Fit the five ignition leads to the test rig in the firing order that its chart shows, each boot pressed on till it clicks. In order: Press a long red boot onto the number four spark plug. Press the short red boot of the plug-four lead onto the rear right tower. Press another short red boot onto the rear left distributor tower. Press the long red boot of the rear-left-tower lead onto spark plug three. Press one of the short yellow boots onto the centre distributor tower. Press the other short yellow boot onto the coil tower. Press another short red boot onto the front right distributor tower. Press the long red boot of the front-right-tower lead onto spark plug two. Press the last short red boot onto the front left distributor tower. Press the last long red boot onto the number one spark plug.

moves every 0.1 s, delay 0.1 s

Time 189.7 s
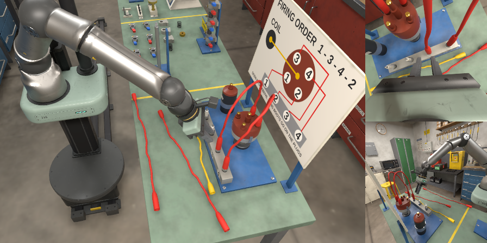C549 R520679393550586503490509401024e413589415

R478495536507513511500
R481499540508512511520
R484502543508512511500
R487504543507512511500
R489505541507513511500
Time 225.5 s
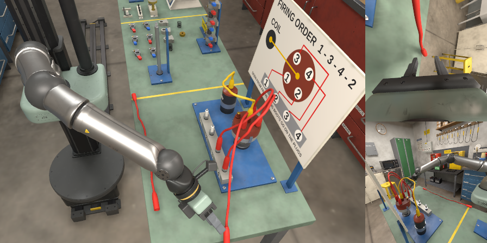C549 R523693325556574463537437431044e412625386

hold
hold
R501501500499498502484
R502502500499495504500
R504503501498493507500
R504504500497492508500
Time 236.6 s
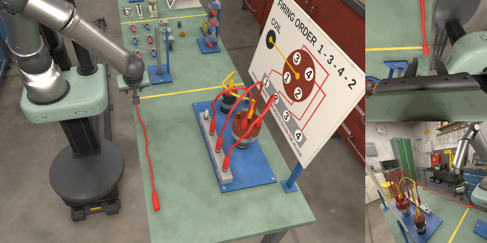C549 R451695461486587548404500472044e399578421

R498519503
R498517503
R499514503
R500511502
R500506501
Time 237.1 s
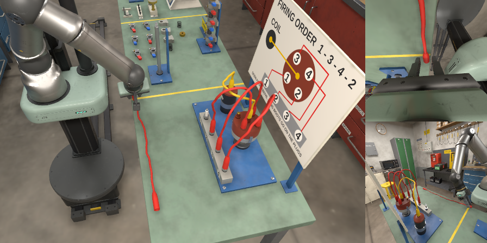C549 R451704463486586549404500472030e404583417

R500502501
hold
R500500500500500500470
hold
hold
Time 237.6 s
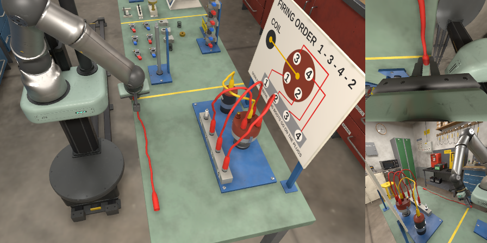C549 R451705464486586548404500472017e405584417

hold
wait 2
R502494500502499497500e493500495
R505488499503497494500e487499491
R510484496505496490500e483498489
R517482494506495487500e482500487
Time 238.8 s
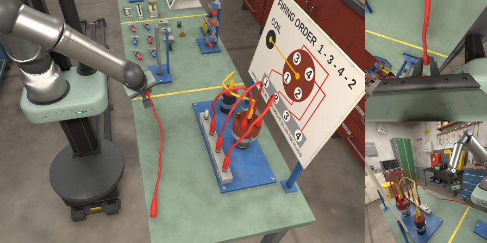C549 R467692457513583555415538463017e394584409

R534489486495499482500
R533489486494500482500
R532490486492500483500
R531492486491500484500
R530492488490501484500
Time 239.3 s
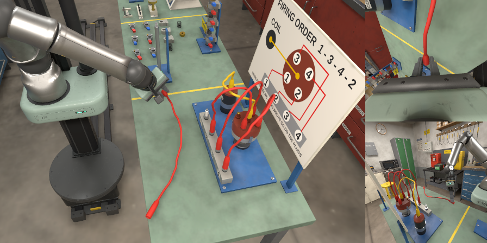C549 R485686449539581545432558455017e391585406

R527492487488502485500
R525493488487502486500
R525494488486503488500
R524494488485503489500
R522493488485504489500
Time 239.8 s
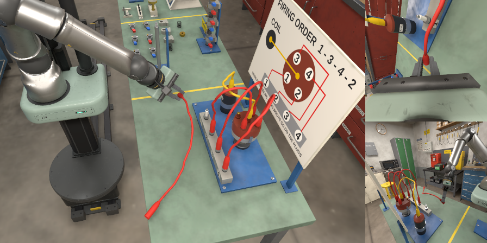C549 R499683442560577524445561442017e395581413

R521494487484504490500
R521494488483505492500
R521492489483506493500
R519491488484506494500e517493550
R518491487484506495500e515498543
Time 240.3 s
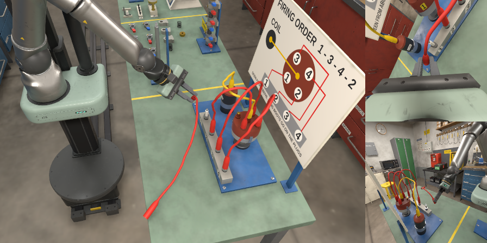C549 R511679435572569496449549429017e405574437

R519491486484506497500e516501542
R521489486484507498500e518503543
R524488484483508499500e520507543
R527486482482509500500e522512545
R527486483485508501500e522516547
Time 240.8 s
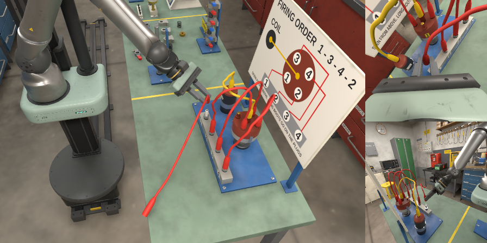C549 R523673426572561467442529424017e415575458

R524486485488507501500e521518546
R522486486490506501500e520521543
R524486486490506501500e519520527
R530486482490506502500e521517499
R532488476490507504500
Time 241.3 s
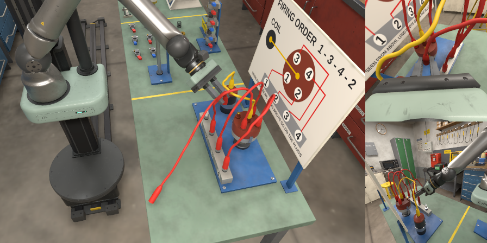C549 R536666418565554446432511428017e426585479

R524495479492506504500
R515500486494504502500
R508501494496502501500
hold
hold
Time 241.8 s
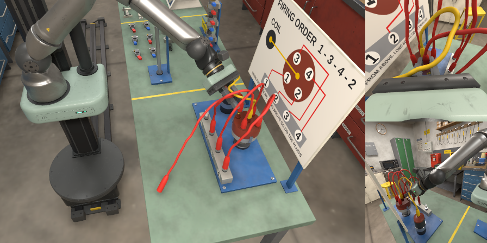C549 R545664409557550435425499433017e436592472

hold
hold
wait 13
R500504499
R499509499499501501500
R500512500
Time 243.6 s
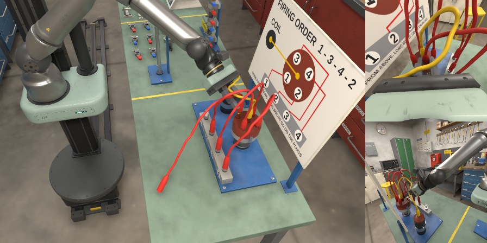C549 R545664409557550435426499433017e436592472

R500512501
R500511500
R500512500500500500500
R500515500
R500516500e506509507
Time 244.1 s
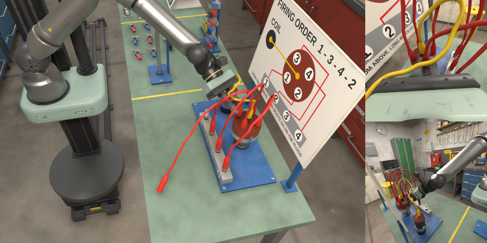C549 R545669409557550435425499434017e438595474

R500516500
R500511500
R500508500
R500504500
R500500500
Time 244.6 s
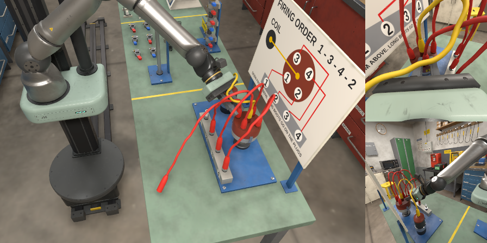C549 R545671409557548434425499434017e439597477

R500497500
R500496500
hold
hold
hold
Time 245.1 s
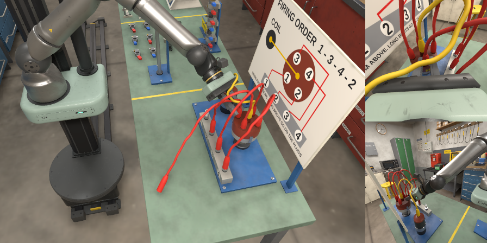C549 R545671409556551435425498434017e438596474

R500500500500500500500
hold
hold
hold
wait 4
R500500500500500500510
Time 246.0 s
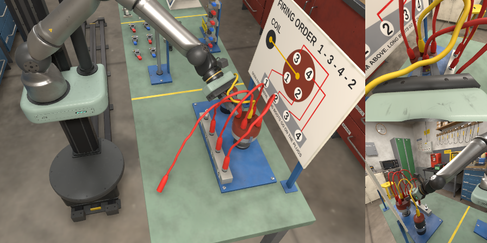C549 R545671409556551435425499434017e438596474

R500500500500500500507
hold
hold
R498499501
R493494507498497501500
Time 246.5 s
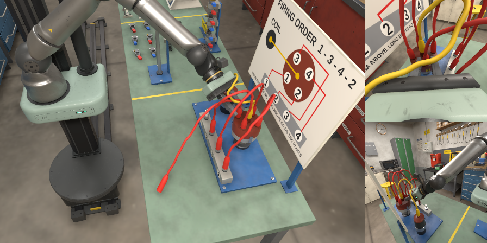C549 R545671409557551435425498434024e438596474

R485489513497494503500
R476488517496490506500
R469489514495487508500
R463493506495486508500
R459499495495486509520
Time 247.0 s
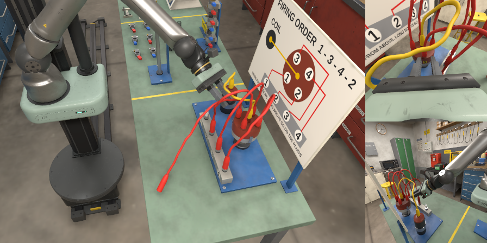C549 R535665416562552440436488424024e428586478

R458506483496486511500
R459510473496486511500
R461512468497486512500
R464511467497486512500
R468512466497486512500
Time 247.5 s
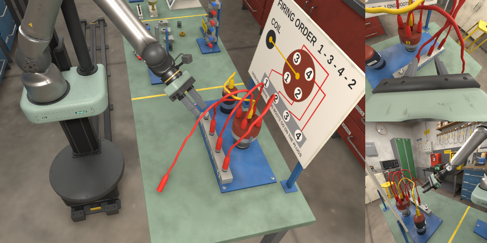C549 R513668407565560453462472412044e413574464

R471511465497486513500
R473511466498487513500
R474512466498487513500
R475513465498488514500
R477514466498489515500
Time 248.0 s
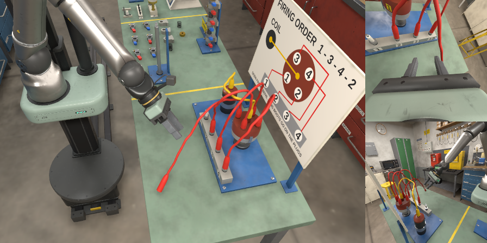C549 R496675389559574467494463407044e403572442

R479515468497489515500
R481516469497489514500
R484517473498490515500
R487519476497491515500
R492519481497491514500
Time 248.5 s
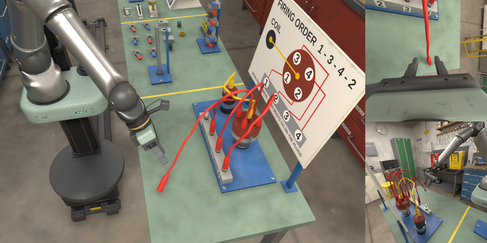C549 R484683372542587474525462411044e403576429

R494518486497493513500
R497515492498495510500
R500510497498497507500
hold
R501501500
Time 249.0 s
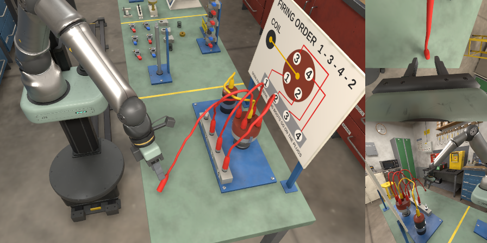C549 R481692365526593475543466416044e411582426

R500500499500500500500
R500500500
R501501500500500500486
R503507497499499500500
R505514494
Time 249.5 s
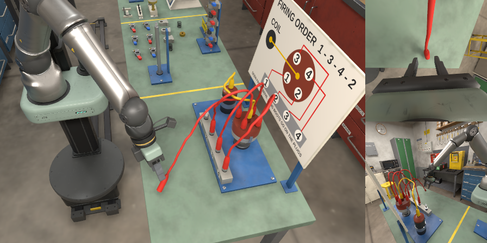C549 R482692365525593475544466417030e412582426

R505516495
R504513496499500500500
R503511497
R502509498
R501506499
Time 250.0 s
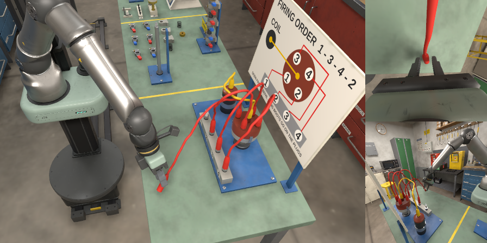C549 R484700363525593474544465418030e416587423

hold
hold
R500499500500500500470
hold
R500500500
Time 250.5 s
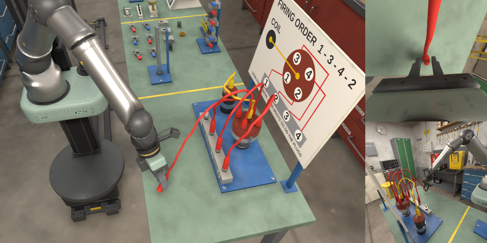C549 R484701362525593474544465418017e417588422

hold
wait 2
R502490504502500499500
R504480509504501497500
R508473521506503494500e486486509
R514472534509504491500e484484512
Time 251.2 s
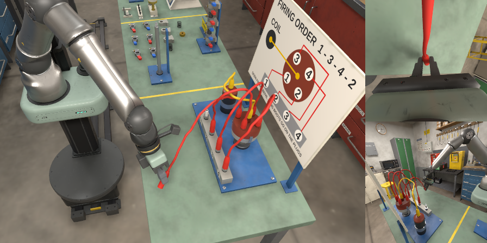C549 R485697364527593476543466416017e414586423

R518474544511504490500
R520478548512504490500
R522481551512505489500
R522482552512505489500
R522483551513505488500
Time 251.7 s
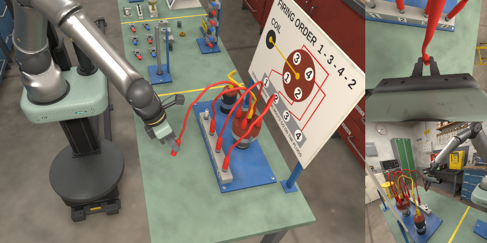C549 R495684387543590490530476408017e406578429

R523484552513505488500
R525486550512505488500
R527488549512504489500
R528491545511504490500
R528494538509504491500
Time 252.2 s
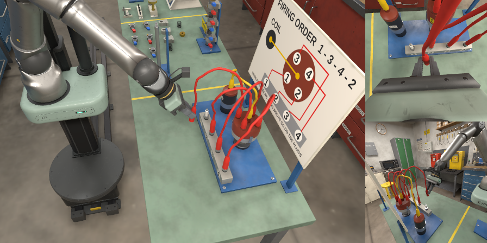C549 R510675415562578505517492402017e403576430

R525499526507502494500
R519502513505501496500
R511502505
hold
R500500501
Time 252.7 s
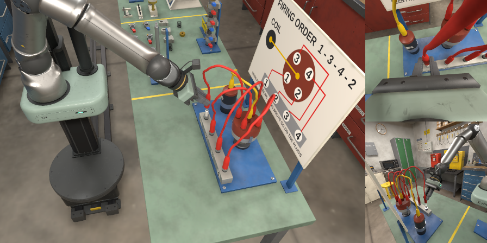C549 R521675427570571510512502401017e407580425

R500500500
R500501500
R500504500500501500500
R500508500
R500510500
R500511499
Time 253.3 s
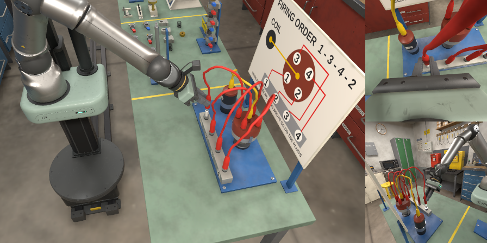C549 R522676427570570509511502401017e408581424

R500511500
R500511500
R500510500
R500510500
R500512500500500500500
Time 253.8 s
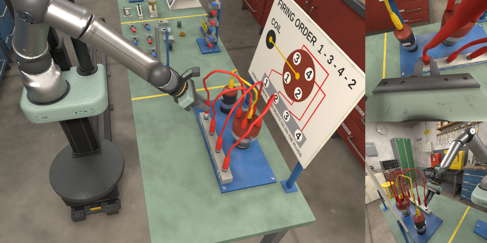C549 R522682427570570509511502401017e410584420

R500513500
R500514500
R500516500
R501512501
R501509501
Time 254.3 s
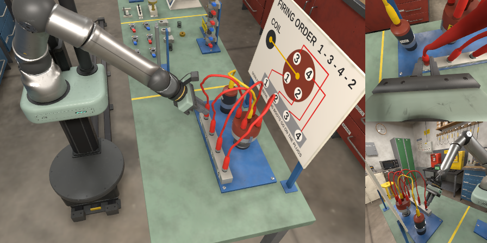C549 R521686427572569509511501401017e410588415

R501506501
R501503500
R500500500
R500497501
hold
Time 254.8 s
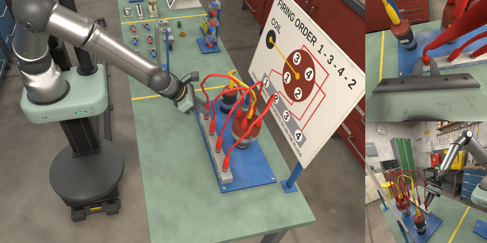C549 R521686427571570509511502401017e410587416

hold
R500500500
hold
hold
hold
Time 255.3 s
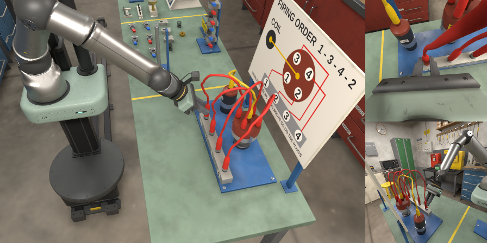C549 R522686427570570509511502401017e411587417

R500500500500500500510
R500500500500500500507
hold
hold
R499500500
R494495499
